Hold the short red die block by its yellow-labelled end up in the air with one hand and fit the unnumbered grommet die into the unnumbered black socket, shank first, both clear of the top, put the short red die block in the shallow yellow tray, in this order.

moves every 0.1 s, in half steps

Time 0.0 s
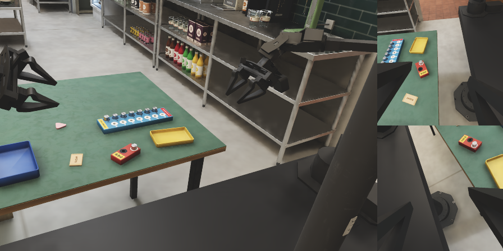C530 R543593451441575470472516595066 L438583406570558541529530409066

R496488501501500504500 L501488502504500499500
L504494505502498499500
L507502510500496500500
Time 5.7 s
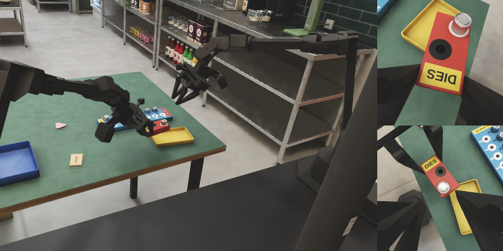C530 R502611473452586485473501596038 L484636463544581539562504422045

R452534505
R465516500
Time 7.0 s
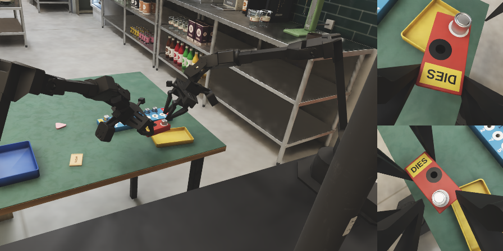C530 R496625472451586488483504599038 L484635463544581538562504421045

R490520493
R492508494
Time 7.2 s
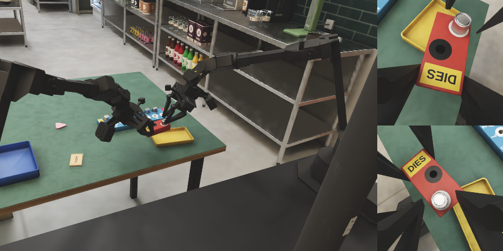C530 R496627472451586488484504599038 L484635463544581538562504421045

hold
hold
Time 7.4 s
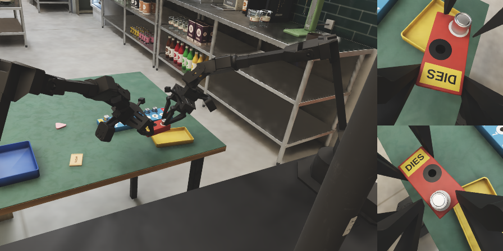C530 R496628472451586489485504599038 L484635463544581539562504421045

hold
R495490495501498504462
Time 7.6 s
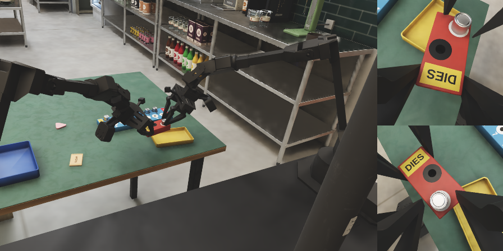C530 R496629472451586489485504599038 L484635463544581539562504421045

hold
hold
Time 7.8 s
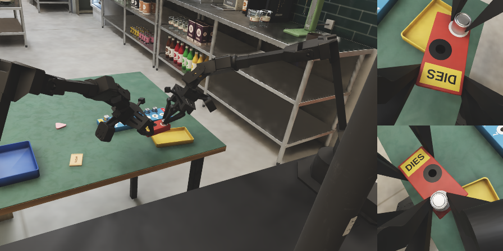C530 R496629472451586488484504599018 L484635463544581539562504421045

R495490495
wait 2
R492464502502500506500
R492442509503502510500
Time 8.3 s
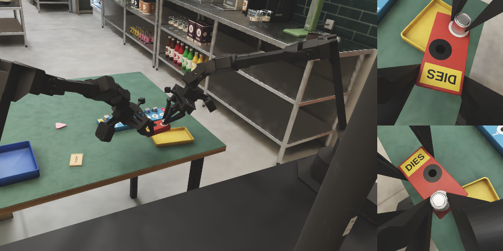C530 R496629472451587488484504599017 L484636463544581538561504421045

R491428511503502512500 L510470512507500496500
R489416512
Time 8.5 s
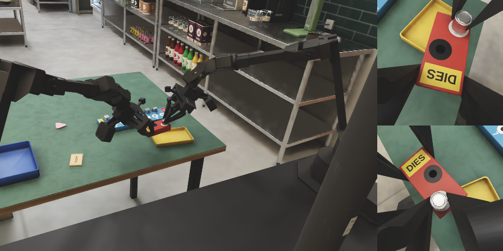C530 R496627472451587488484505599017 L485635463544581538561504421045

R489412513 L508470512
R491418511
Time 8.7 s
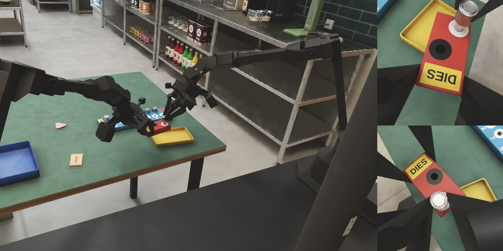C530 R496625472451586488484505599017 L485635463545581538562503421045

hold
R491440511503502512500
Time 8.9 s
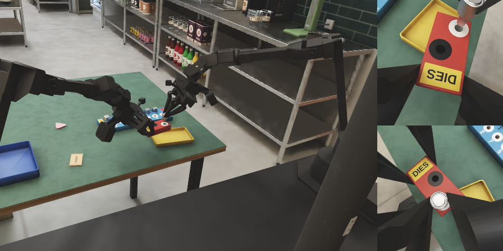C530 R496623472451586488484504599017 L485635463545581538562503421045

hold
hold
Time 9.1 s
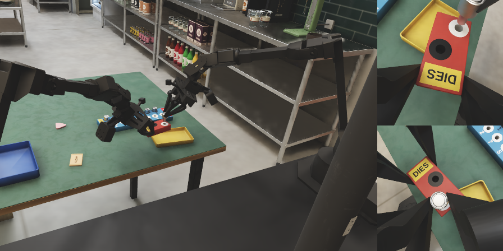C530 R496622472451586488484504599017 L485635463545581538562503421045

R480462502502500508500
R467474493502500506500
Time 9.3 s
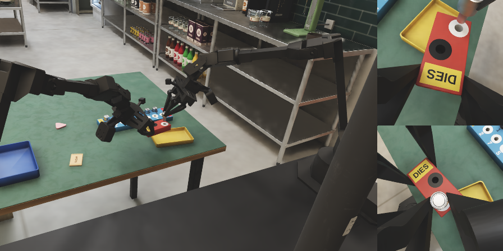C530 R495621472450586488484504599017 L485635463545581538562503421045

R450478485
R441484477
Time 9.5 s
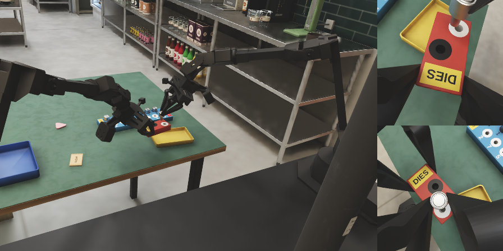C530 R492622472450586489485504599017 L485635463545581538562503421045

R446482478
R456482484
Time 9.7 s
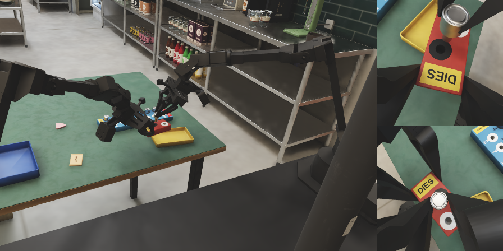C530 R489622470451586488485505599017 L485635463545581538562503421045

R471482494
hold
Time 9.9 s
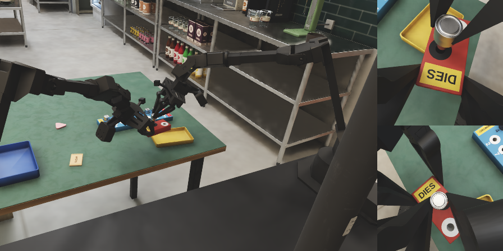C530 R487623469451586488484504599017 L485635463545581538562503421045

R485476500500500506500
hold
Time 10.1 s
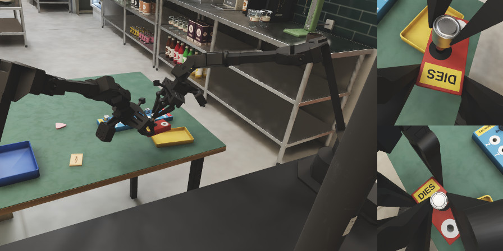C530 R487623469451586488484505599017 L485635463545581538562503421045

hold
R494482500501498504500
R496488501
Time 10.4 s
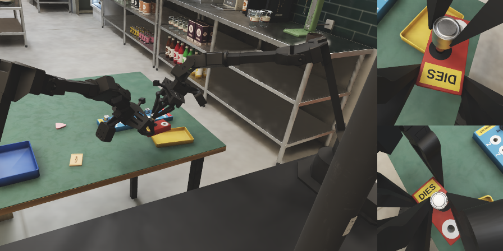C530 R487623469451586488484505599017 L485635463545581538562503421045

R498492501502498501500
R496494501
